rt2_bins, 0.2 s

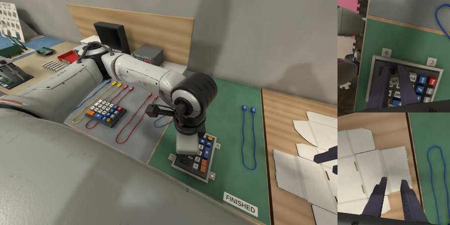R 398 -335 127, 0 0 -100, 34 94 0, 30. L 288 53 63, 1 0 -100, 93 36 1, 17. Base. Head 25 52. Camera 138 32 458, 56 26 -79, 42 -91 0

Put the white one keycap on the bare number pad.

0 128 128 128 128 128 128 195 126 129 123 127 129 103 255 128 128 128 128 128
